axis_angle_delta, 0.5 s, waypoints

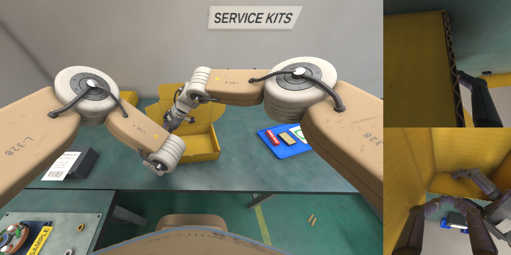R 460 127 894, 3 52 -85, -98 -13 -11, 0, tips 0 -8 145, 0 4 146. L 447 130 826, 71 14 -69, -12 99 7, 4, tips 0 11 145, 0 -10 144. Base. Head 0 48. Camera 103 1 1332, 67 0 -75, 0 -100 0

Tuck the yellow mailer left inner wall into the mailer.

right position: -0.1 0.0 -1.1; thumb: 0.0 0.2 -0.1; index: 0.0 -0.3 -0.1
left position: -0.1 -0.1 -0.3; rotation: -0.61 -0.01 0.80 0.9; gripper: 0.0; thumb: 0.0 -0.8 -0.3; index: 0.0 0.9 -0.3
